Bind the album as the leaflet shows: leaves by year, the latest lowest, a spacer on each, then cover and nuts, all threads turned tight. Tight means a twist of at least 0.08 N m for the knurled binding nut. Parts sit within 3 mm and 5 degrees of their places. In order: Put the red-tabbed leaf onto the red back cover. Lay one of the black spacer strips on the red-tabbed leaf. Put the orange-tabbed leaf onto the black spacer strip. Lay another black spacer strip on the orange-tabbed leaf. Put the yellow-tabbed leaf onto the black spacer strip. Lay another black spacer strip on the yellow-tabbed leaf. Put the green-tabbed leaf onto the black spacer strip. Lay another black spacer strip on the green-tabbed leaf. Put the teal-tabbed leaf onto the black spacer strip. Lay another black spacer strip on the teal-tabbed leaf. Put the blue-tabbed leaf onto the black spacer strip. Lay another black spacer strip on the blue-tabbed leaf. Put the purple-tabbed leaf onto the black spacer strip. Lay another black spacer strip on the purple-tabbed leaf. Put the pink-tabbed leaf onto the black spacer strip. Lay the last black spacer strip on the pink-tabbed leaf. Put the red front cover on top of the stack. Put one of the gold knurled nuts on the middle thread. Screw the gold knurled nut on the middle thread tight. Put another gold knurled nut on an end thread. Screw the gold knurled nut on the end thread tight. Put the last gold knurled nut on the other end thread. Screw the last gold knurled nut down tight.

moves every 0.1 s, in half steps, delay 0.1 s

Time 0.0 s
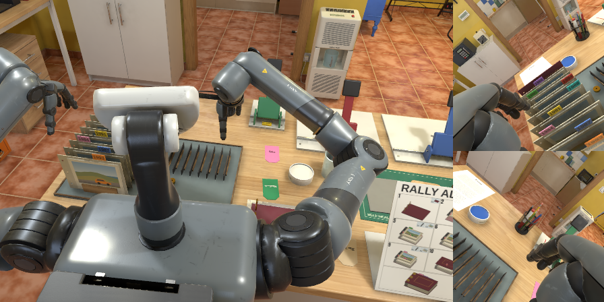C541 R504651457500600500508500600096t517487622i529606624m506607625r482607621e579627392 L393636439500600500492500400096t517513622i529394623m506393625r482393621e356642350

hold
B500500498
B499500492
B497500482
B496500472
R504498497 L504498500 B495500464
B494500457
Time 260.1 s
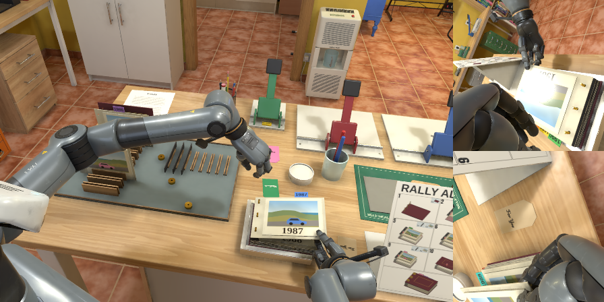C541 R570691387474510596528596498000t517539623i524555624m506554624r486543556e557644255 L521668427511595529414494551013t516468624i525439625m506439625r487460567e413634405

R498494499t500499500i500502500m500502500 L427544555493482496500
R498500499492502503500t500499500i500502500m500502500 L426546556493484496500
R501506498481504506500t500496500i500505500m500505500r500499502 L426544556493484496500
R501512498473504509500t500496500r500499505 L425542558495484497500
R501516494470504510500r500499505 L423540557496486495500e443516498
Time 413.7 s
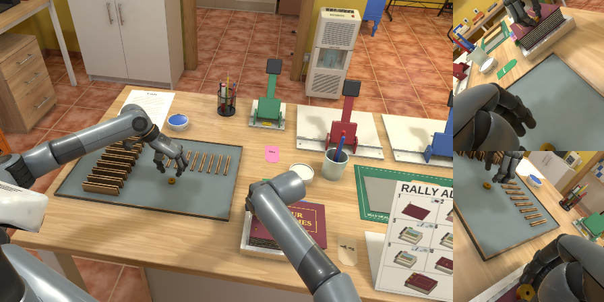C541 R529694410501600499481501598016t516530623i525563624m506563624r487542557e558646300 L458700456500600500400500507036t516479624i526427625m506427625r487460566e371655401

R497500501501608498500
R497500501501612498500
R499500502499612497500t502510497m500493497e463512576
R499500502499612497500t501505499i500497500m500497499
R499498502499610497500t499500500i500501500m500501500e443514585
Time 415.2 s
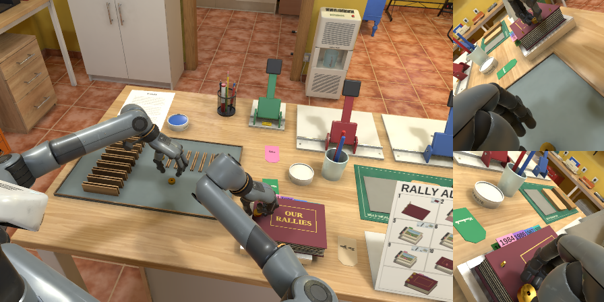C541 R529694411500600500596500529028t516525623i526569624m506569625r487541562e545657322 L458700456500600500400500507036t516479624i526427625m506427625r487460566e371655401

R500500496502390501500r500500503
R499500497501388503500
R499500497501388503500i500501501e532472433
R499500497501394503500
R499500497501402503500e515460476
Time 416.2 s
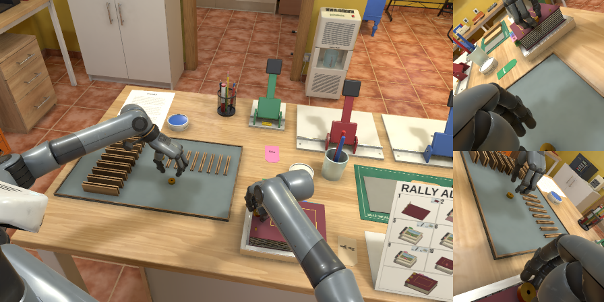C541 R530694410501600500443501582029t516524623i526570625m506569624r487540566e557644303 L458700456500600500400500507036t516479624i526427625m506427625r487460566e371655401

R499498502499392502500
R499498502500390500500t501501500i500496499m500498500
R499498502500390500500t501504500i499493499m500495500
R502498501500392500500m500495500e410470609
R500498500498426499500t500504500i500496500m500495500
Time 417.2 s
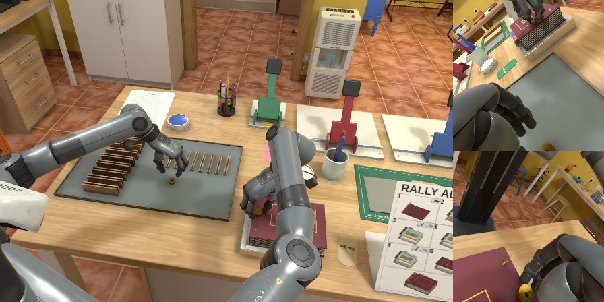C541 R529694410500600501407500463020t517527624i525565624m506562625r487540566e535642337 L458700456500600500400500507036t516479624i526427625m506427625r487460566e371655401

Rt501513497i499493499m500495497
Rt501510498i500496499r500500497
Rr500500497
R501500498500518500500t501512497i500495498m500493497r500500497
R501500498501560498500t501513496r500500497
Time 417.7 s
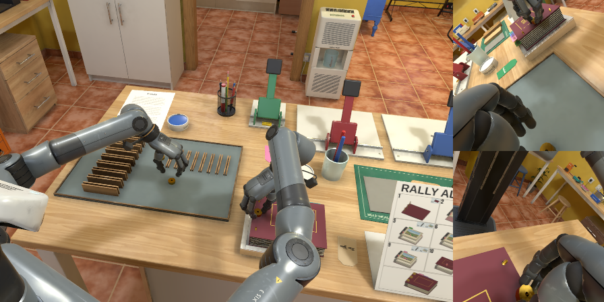C541 R530694410500600500407500463016t517529623i525562624m506562624r487540563e535642337 L458700456500600500400500507036t516479624i526427625m506427625r487460566e371655401

R501500498501594498500t501512497r500500497
R499500497500608500500t501513496e580514393
R499500497499610502500t502513496i500494498r500501498
R498500499499608502500m500492497r500501498
R498500499500604500500
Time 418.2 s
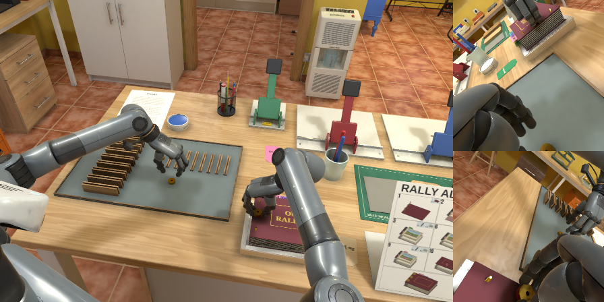C541 R530694410501600500409501541015t516530623i525562624m506562624r487541558e552646315 L458700456500600500400500507036t516479624i526427625m506427625r487460566e371655401

R499502497500596500500r500501499
R498502499502590501500
R496502498502592501500e507522470
R496500498501596498500e496552487
R497500501501602498500
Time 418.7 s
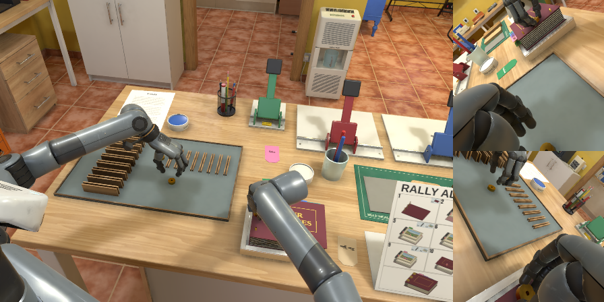C541 R529694410500600499476501597015t516530623i525562624m506562624r487542557e558645300 L458700456500600500400500507036t516479624i526427625m506427625r487460566e371655401

R497500501501608498500
R497500501501610498500
R498500504498610499500e464516574
R499500502498612499500t501507498i500496499m500496498
R499498502499612497500t500501500i500499500m500499500e444514588
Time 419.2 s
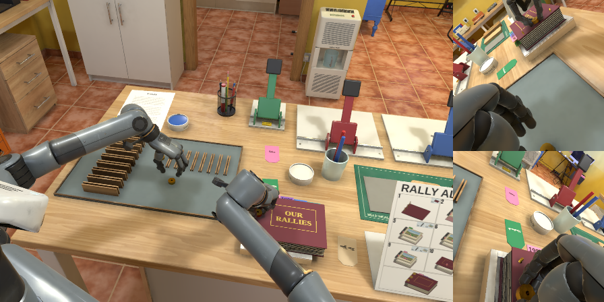C541 R529694411499600499568501573015t517530623i525562624m506562624r487542557e553655310 L458700456500600500400500507036t516479624i526427625m506427625r487460566e371655401

R499498502497590496500t500499500i500501500m500501500
R497498501497548496500t500499500i500502500m500502500
Rt500499500i500503500m500502500
Rt500498500i500503500m500502500
Rt500497500i500504500m500503500
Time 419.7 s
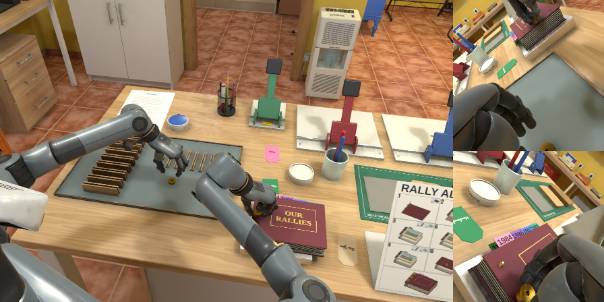C541 R529694411500600499598500519020t516528623i525565624m506565625r487542557e543657324 L458700456500600500400500507036t516479624i526427625m506427625r487460566e371655401

hold
Rm500504500r500499504
R500500500502480501500t500499500r500498506
R501502498502436501500t501498501i500501501r500498506e541484451
R502502496500402500500r500499505
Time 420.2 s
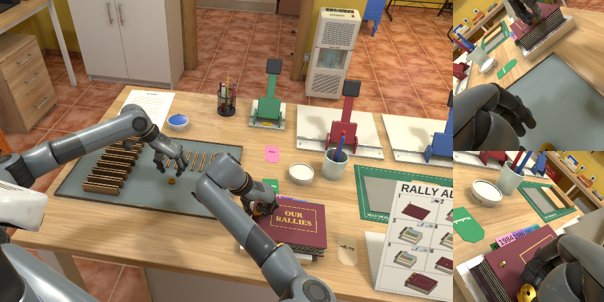C541 R529694411500600500597500525027t516525623i526569624m506570625r487541560e544657323 L458700456500600500400500507036t516479624i526427625m506427625r487460566e371655401

R500500496499390502500t500499500i500501500r500500504
R497502496501390503500
R497502496501388503500e537472429
R499500497501392503500
R499500497501400503500e516462472
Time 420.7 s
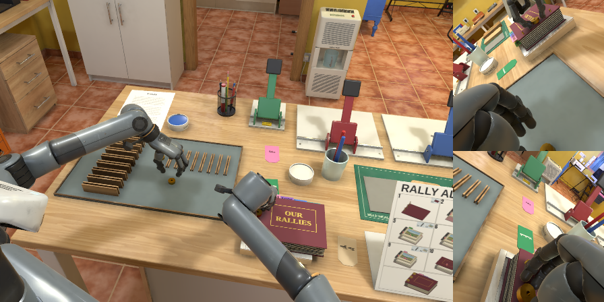C541 R529694410501600499533501594030t517524623i526570624m506570625r487540566e556651303 L458700456500600500400500507036t516479624i526427625m506427625r487460566e371655401

R501500498501406503500
R503502499501408503500
R502500501501408503500
R500500500501404503500
R500498500501398503500
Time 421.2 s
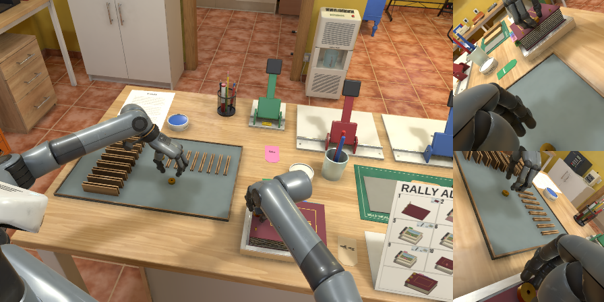C541 R530694410502600500447501585029t517524623i526570624m506569624r487540566e558645303 L458700456500600500400500507036t516479624i526427625m506427625r487460566e371655401

R500498500499394502500
R499498502499390502500
R499498502499388502500t500505500i500496500m500495500r500500501e427482611
R499500502500388500500
R498498499498414499500i500496500m500495500
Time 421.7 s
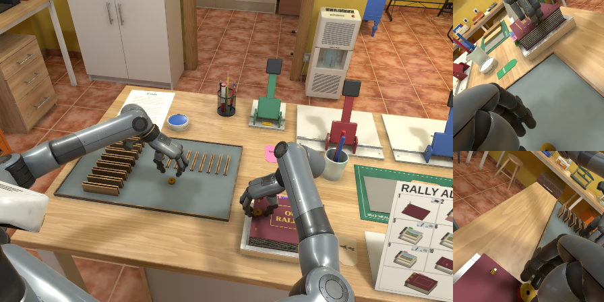C541 R530694410500600501400500502028t517525623i526569624m506569625r487540566e545646325 L458700456500600500400500507036t516479624i526427625m506427625r487460566e371655401

R496498498498458499500t500503500i500496500m500495500
R499498497498488499500t500501500i500496500m500495500
Rt500499500i500496500m500495500
R500500500i500496500m500500499
Ri500496500m500500499
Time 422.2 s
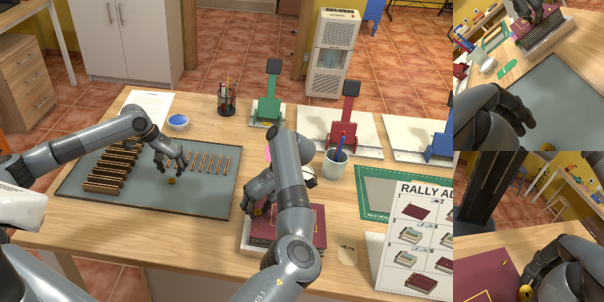C541 R529694410500600501407500463019t517527624i525563624m506562626r487540567e535643337 L458700456500600500400500507036t516479624i526427625m506427625r487460566e371655401

Rt500504500i500499500m500496499
R503500499500526500500t501509498i500498499m500493498r500500498
R503502499500570500500t501511498i500497499r500500497e567512435
R501500498500600500500t501511497i500495498m500493497r500500497
R499500497500610500500t500512497i500494498r500500497
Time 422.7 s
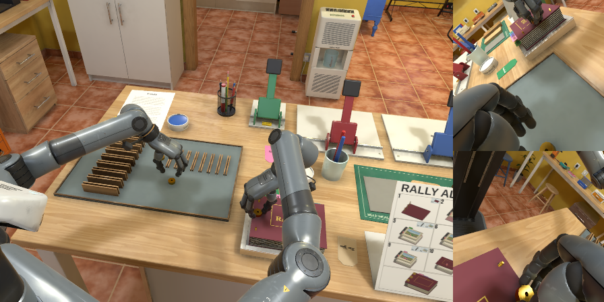C541 R529694410501600500401501486017t517529623i525562625m506561625r487540565e541644330 L458700456500600500400500507036t516479624i526427625m506427625r487460566e371655401

R499500497500610500500t501513497i499493498m500491497r500500497
R499500497500604500500t502514496i499493498r500500497
R499502497500602500500r500500497
R499502497500596500500m500490496r500500497
R499502497502590501500
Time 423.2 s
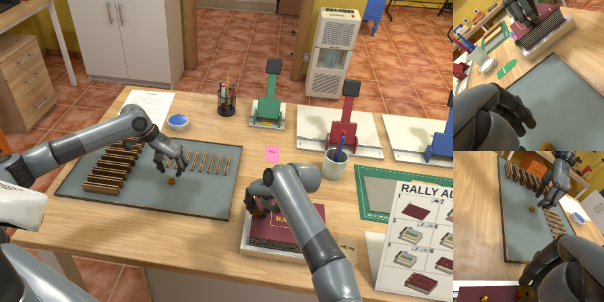C541 R529694410502600499434502575015t516530623i525562625m506562625r487540561e557645306 L458700456500600500400500507036t516479624i526427625m506427625r487460566e371655401

R496502498502592501500i499492497r500501498e504532471
R496502498500598500500e493556492
R498502499500602500500
R497502501500608500500r500501499
R497500501501612498500
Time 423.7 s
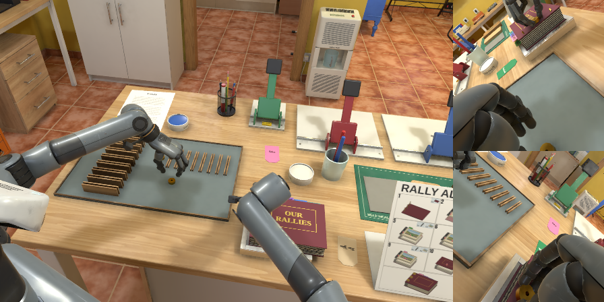C541 R529694410500600499517501599015t516530623i525562624m506562625r487541558e557651301 L458700456500600500400500507036t516479624i526427625m506427625r487460566e371655401

R497500501499612497500t502513496i499493498m500491496r500501499e462518575
R499500502498612499500t501506498i500497499m500496498e454508584
R499500502498610499500t500501500i500501500m500501500r500499501
R497498501499582497500t500499500r500499501
R496498500499538497500i500502500m500502500
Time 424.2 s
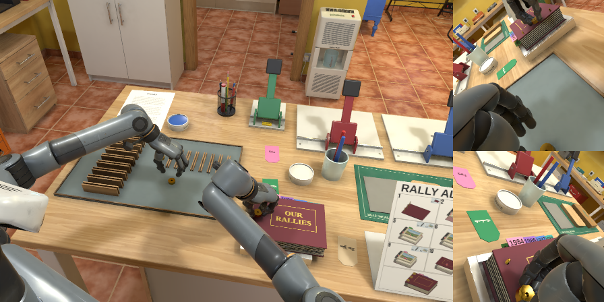C541 R529694411499600500594501535017t516528623i525562624m506562625r487542557e546657320 L458700456500600500400500507036t516479624i526427625m506427625r487460566e371656401

R498500499t500498500i500502500m500501500
Rt500497500i500503500m500502500
Rt500496500i501506500m500507499r500499504
Rm500506499r500499505
Rt501498500r500499506
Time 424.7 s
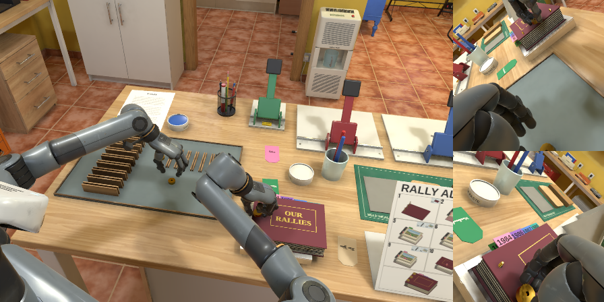C541 R529694411500600500598500519025t516525623i525567624m506567625r487541559e543658324 L458700456500600500400500507036t516479624i526427625m506427625r487460566e371655401

R501500498500470500500m500501500r500500505
R499500497500426500500m500499500e546480445
R500500496500398500500r500500502
R500500496501390503500
R499500497501390503500r500500501
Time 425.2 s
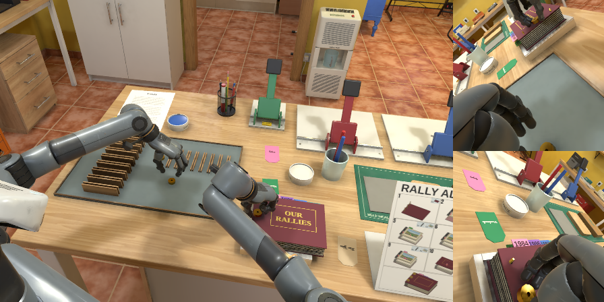C541 R529694411501600499579500561030t517523623i526570624m506570624r487540566e550655314 L458700456500600500400500507036t516479624i526427625m506427625r487460566e371655401

R499500497501390503500e533468436
R499500497501392503500
R499500497501400503500e515464476
R501500498501406503500
R503500499501408503500
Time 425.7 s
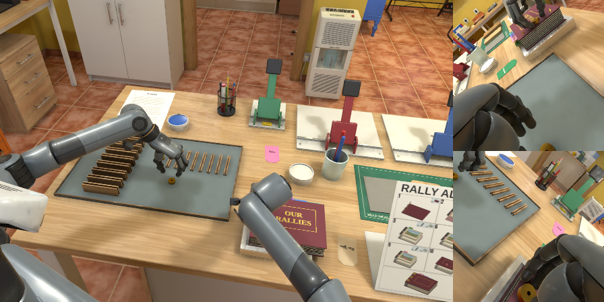C541 R529694410501600499492501600030t517523623i526570624m506570624r487540567e558647300 L458700456500600500400500507036t516479624i526427625m506427625r487460566e371655401

R503500499501406503500
R502500501501402503500
R500498500501398503500
R500498500501394503500
R500498500499390502500t500501500e441492602
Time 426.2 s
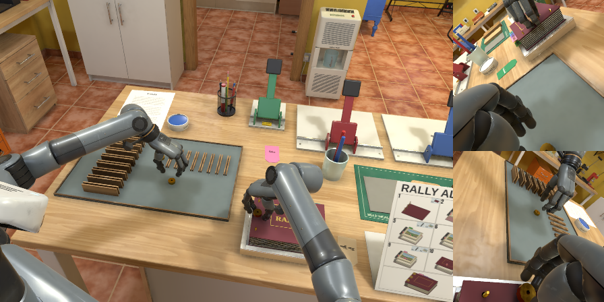C541 R530694410501600500417501556030t517523623i526570624m506570624r487540567e554647310 L458700456500600500400500507036t516479624i526427625m506427625r487460566e371655401

R499498502499388502500t500504500i500496500m500496500
R499500502500390500500
R498500499498422499500t500504500i500496500m500495500
R498498499498468499500t499503500i500496500m500495500
Rt499503500i500496500m500495500
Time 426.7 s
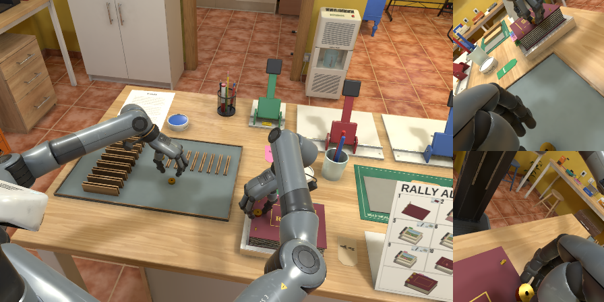C541 R529694410500600501406500466022t517527623i525566624m506566624r487540567e536643336 L458700456500600500400500507036t516479624i526427625m506427625r487460566e371655400

Rt499498500i500496500m500495500
R501500498498500499500t500498500i500496500m500501500
Rt501504499i500499500m500498499
R500500500500514500500t501511498i500497499m500495498r500500498 L500504500
R501500498501554498500t501514497i500495498m500493497r500500497e556512448 L501512498
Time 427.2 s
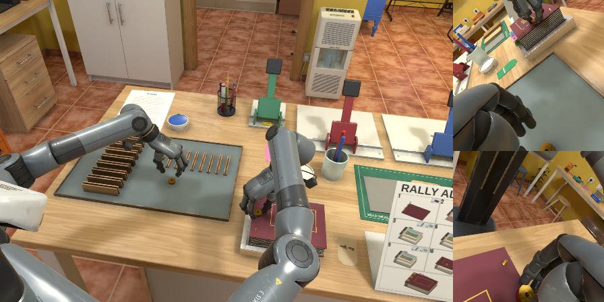C541 R529694410500600500407500463019t517527623i525562625m506563625r487540567e535643337 L458700456500600500400500507036t516479624i526427625m506427625r487460566e371655401

R501500498498592499500t501511498m500494498r500500497 L500524496
R499500497500610500500t501511497r500500497e583516392 L498538495
R499500497500610500500t502512497i500494498m500493497r500500497 L497544496
R499500497500608500500t502513496i499493498m500492497r500500497 L498538499
R499502497500606500500t502514496i499492498m500491497r500500497 L500526500t500496500i500504500m500503500
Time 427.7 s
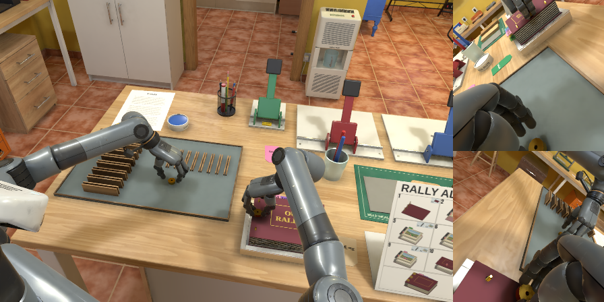C541 R530694410502600500408502540016t516530623i525563624m506563625r487540562e552646316 L458707455500600500400500507036t516479624i526427625m506427625r487460566e371658400

R499502497502600501500r500500497e529480434 L500512500t500494500i500505500m500505500
R496502498502592501500 Lt500494500i500505500m500505500
R496502500500590500500m500491496r500501498e505530469 Lt500495500i499506500m500505500
R497502501500596500500e493562487 Lt500495500i499506500m500505500
R497502501500602500500 L498504499t500495500i499506500m500505500
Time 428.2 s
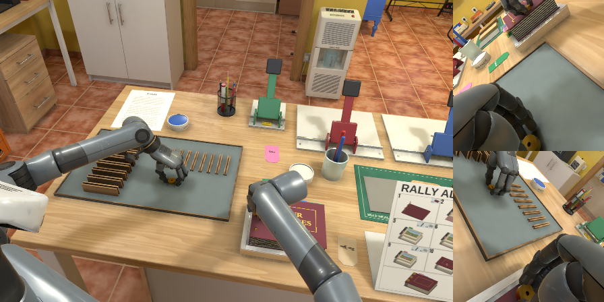C541 R529694410501600499476501597015t516531623i525562625m506563625r487541558e558646300 L458710456500600500400500507025t517473624i525432625m506433625r487460566e371660399

R497502501501608498500t503514496r500501499 Lt500497500i499507500m500505500
R497502501499610497500 Lt500500499i499507499m500500499
R499500502499610497500e464522569 Lt500497499i500503499m500502499
R499500502499612497500t501508498i500496499m500495498e455510583 Lt501490498i500504499m500504499
R499500502499612497500t500501500i500499500m500499500 Lt502484496i500505498m500507498r500500497
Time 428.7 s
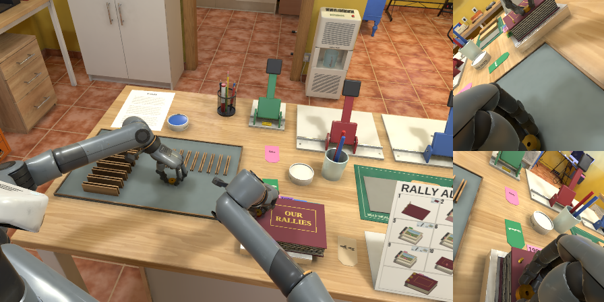C541 R529694410499600500568501573015t517530623i525562625m506562624r487542557e552656310 L458710455500600500400500507019t516472624i525438625m506436625r487460566e371660399

R499500502497590496500t500499500i500501500m500501500 Lt502481495i499508498m500509497
R497498501496548498500t500499500i500502500m500502500 Lt502483495i499509497m500510496r500500497
R497500501498514499500t500498500i500502500m500502500 Lr500500497
R500500500i500502500m500502500 Lt501484495r500500497
Rt500496500i501506500m500506500r500499504 Lr500500497
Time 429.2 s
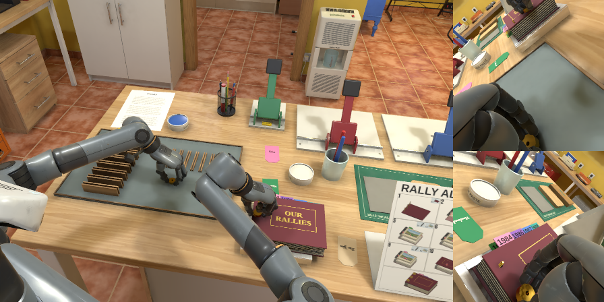C541 R529694411499600500598501519020t516528624i525565625m506565625r487542557e543659324 L458711455500600500400500507015t517468624i525439625m506436625r487460562e371660399

Rr500499505
Rt501497500i500503500m500503500r500499505 Li499507498r500499497
R500500500500492500500r500499506
R500500500500454500500e531486466
R500502500500414500500 Lr500499499
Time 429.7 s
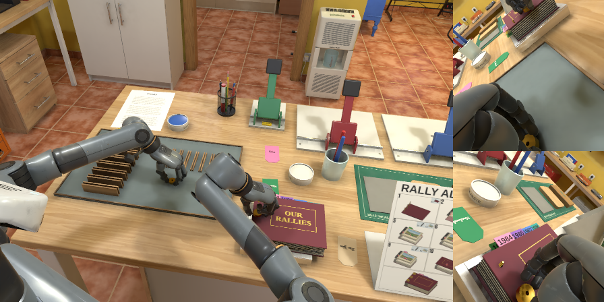C541 R529694411500600500598500522030t517524624i526570625m506570625r487541563e543659323 L458711455500600500400500507015t517469624i525439625m506436625r487459558e371660399

R502502496499394502500r500500502
R500500496501388503500r500500501e552474416
R499502497501388503500
R499502497501390503500
R501502498501394503500e519466463
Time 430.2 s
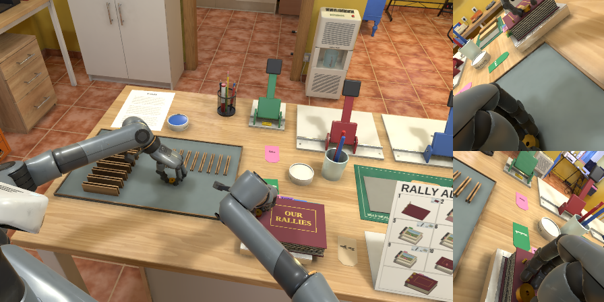C541 R529694410501600499541501591030t517524624i526570625m506570625r487540567e556652305 L458711455500600500400500507015t516469624i525439625m506436625r487458557e371660399

R501502498501400503500
R503502499501404503500e504470500
R503502499501406503500
R502500501501406503500
R500500500501402503500m500501500
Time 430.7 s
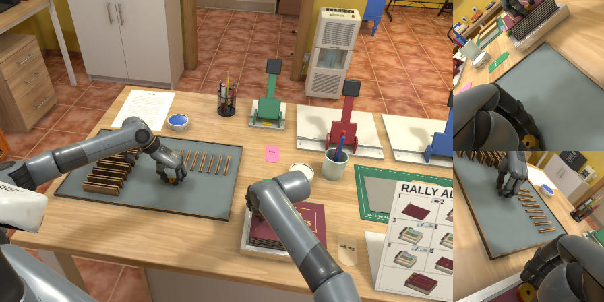C541 R529694410502600500451501587029t517524624i526570625m506569625r487540567e558645302 L458711455500600500400500507015t516469624i525439625m506436625r487458557e371660399

R502500501501396503500
R501498503499390502500
R501498503499388502500t500504500i500495500m500496500
R499500502500390500500t500505500i499494500m500495500
R500500500498404499500i499494500m500495500
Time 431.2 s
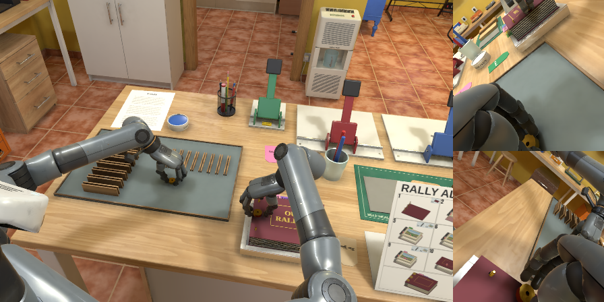C541 R530694410500600501400500508028t517525624i526569625m506569625r487540567e546647324 L458711455500600500400500507015t516469624i525439625m506436625r487458557e371660399

R500498500498444499500t500504500i499494500m500495500
R500500500498482499500t499504500i499494500m500495500
R501500498t499499500i500499500m500495500
Rt500504499i500497499m500498499
R502502501499512497500t501511497i500494498m500496498r500500498e513498489
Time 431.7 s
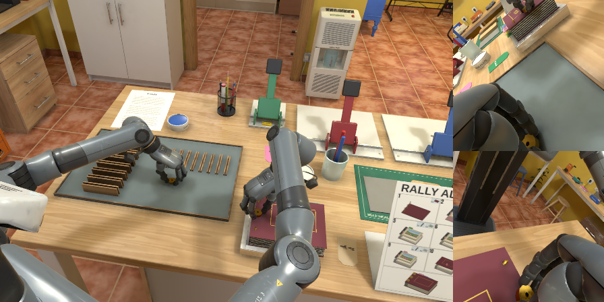C541 R529694410499600501407499463018t517528624i525562626m506563625r487540567e535644337 L458711455500600500400500507015t516469624i525439625m506436625r487458557e371660399

R502502501499550497500t501513497i499493498r500500497
R500500500498586499500t501512497m500495498r500500497
R501500498500602500500t501513496i499493497m500494497r500500497e580514402
R499500497500604500500t502514496i499492497m500493497r500500497
R499500497500604500500t502515496i499491497m500492497r500500497
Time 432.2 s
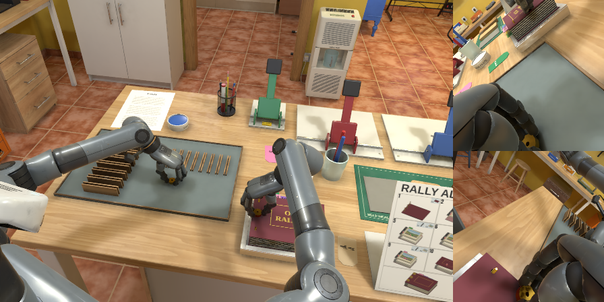C541 R530694410501600500401501516016t516530623i525562625m506563625r487540563e548646322 L458711455500600500400500507015t516469624i525439625m506436625r487458557e371660399

R498500499499602502500t503514496r500500497
R498500499502598501500
R498502499502594501500r500501497
R498502499500590500500e510508463
R498502499500590500500
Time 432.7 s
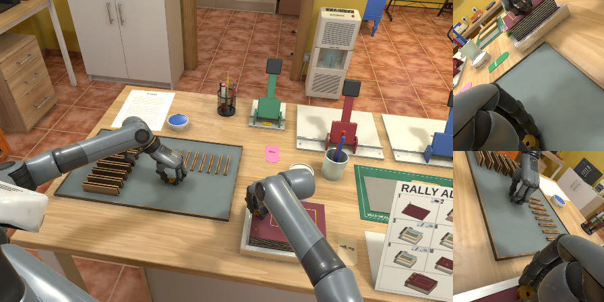C541 R529694410501600500454501589015t517530623i525561625m506563625r487541559e558644302 L458711455500600500400500507015t516469624i525439625m506436625r487458557e371660399

R498502499500594500500r500501499
R497502501499600497500t503513497i499492498
R499502502499602497500t501506499i500496499m500496499
R499500502501602498500t500499500i500500499m500501500r500499501
R500500500501572498500t500499500i500501500
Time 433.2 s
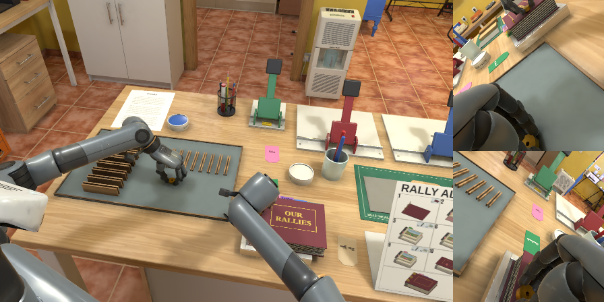C541 R529694410500600499540501592016t517530624i525562625m506564625r487542557e556650304 L458711455500600500400500507015t516469624i525439625m506436625r487458557e371660399

R500500500499532497500t500498500i500501500m500501500
Rt500498500i500502500m500502500
Rt500496500i500503500m500504500
Rt500496500i501507500m500505500r500499504
Ri501507500m500503500r500499506
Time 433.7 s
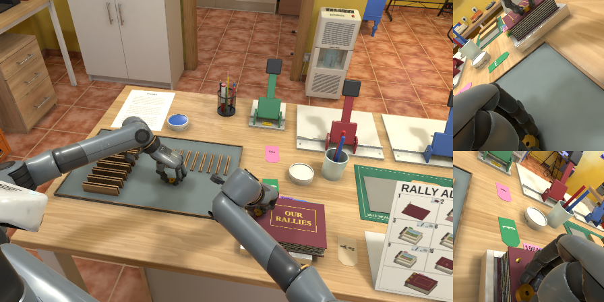C541 R529694410500600500567500574023t517527624i525565625m506567625r487541558e553653310 L458711455500600500400500507015t516469624i525439625m506436625r487458557e371660399

Rt500498500i500503500r500499506
R497500501500484500500r500500505
R497500501499440502500
R499500497499406502500
R502500496501394503500
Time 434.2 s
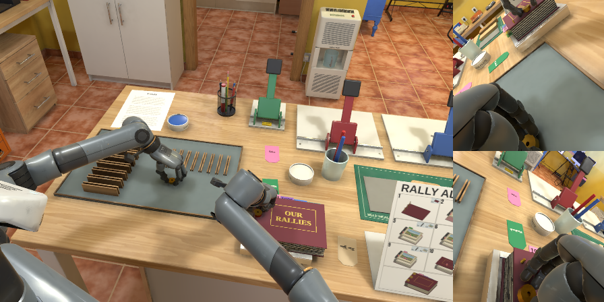C541 R528694411500600499551501586030t517524624i526570625m506570625r487540566e555652307 L457711455500600500400500507015t516469624i525439625m506436625r487458557e371660399

R501500498501396503500r500500501e517460471
R503502499501400503500
R504500500502404501500t500502500i500497500m500497500
R503500499501406503500t500505500i499494500m500494500
R502500501501404503500t500505500i499494500
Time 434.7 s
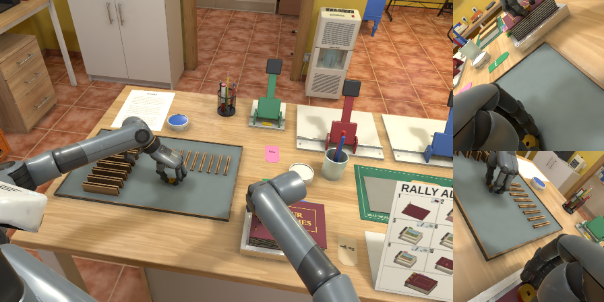C541 R529694410502600499460501592029t517524624i526570625m506569625r487540567e558645301 L458711455500600500400500507015t516469624i525439625m506436625r487458557e371660399

R497498501501426503500t500505500i499493500m500494500
R497498501501464503500t500504500i499493500m500500499
Rt500499500i499493500
R500500500500498500500t500502499i500498499m500498499
Rt501508498i500496498m500495499r500500499
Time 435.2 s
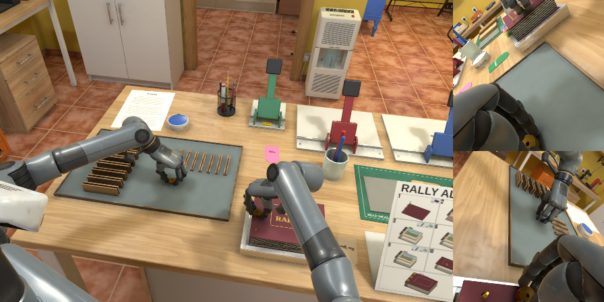C541 R529694410500600501420500560018t517528624i525561626m506565625r487540567e555646309 L458711455500600500400500507015t516469624i525439625m506436625r487458557e371660399

Rt501514496i500494497m500493498r500500497
R502500501498522499500t501510498i500495499m500495499
R502500501498560499500t501510498i500495499r500500497e518482460
R500500500498586499500t501512497i500494498m500494498r500500497
R500500500500592500500i499493498m500493498r500500497
